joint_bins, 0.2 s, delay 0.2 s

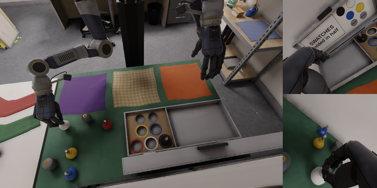R joints -4 24 50 88 16 -71 -50, 530 -387 72, 18 0 -98, 98 1 18, 1, tips 15 36 124, 24 52 125, 6 53 125, -10 40 58, -22 40 53. L joints 44 45 -49 120 30 -108 27, 458 211 254, 0 0 -100, -100 0 0, 96, tips 15 12 123, 21 -106 124, 4 -106 125, -13 -107 122, -28 -104 102. Torso joints 598. Base. Camera 798 -57 638, -53 7 -84, 14 99 -1

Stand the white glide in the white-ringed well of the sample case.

118 131 122 139 118 122 145 0 128 128 128 128 128 128 128 128 128 128 128 128 128 128 128 128 128 128 128 128 128 128 255 128 128 128 128 128 128 128 128 128 128 128 128 128 128 128 128 128 128 128
